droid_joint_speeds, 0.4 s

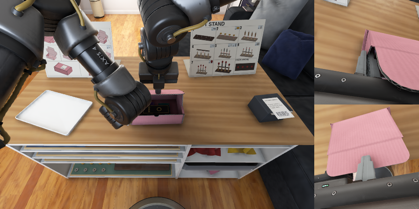R joints 126 -2 -114 105 -61 14 15, 500 -4 220, 26 0 -97, 2 -100 0, 0. L joints 115 -7 -134 130 -74 -43 51, 522 111 130, 75 2 -66, 1 -100 -2, 4. Torso joints 651. Base. Head 0 50. Camera 127 0 583, 64 0 -77, 0 -100 0

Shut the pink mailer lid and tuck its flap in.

[0.00, 0.00, 0.00, 0.01, 0.00, -0.01, 0.01, 1.00, 0.03, -0.02, 0.01, 0.04, -0.02, 0.02, 0.06, 0.84, 0.000, 0.000, 0.000, 0.000, 0.00, 0.00]
